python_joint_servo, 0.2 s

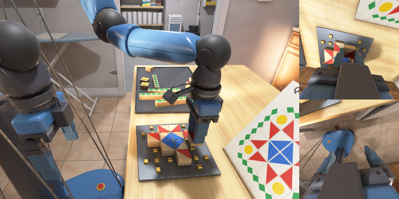R joints 10 -49 144 1 -89 -10, 171 -228 108, 10 0 -99, 0 -100 0, 94. L joints -40 30 64 0 -94 46, 485 -128 71, 0 1 -100, 10 -99 -1, 34. Torso joints 802. Base. Camera 348 -501 406, 2 85 -52, 100 -2 1
right.servo_j([0.180, -0.858, 2.513, 0.019, -1.554, -0.180])
right.gripper.move(0.094)
left.servo_j([-0.705, 0.521, 1.116, -0.004, -1.640, 0.806])
left.gripper.move(0.034)
torso.move(0.802)
base.move(0.000, 0.000, 0.000)

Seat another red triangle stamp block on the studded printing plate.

left.servo_j([-0.709, 0.523, 1.109, -0.003, -1.635, 0.788])
left.gripper.move(0.022)
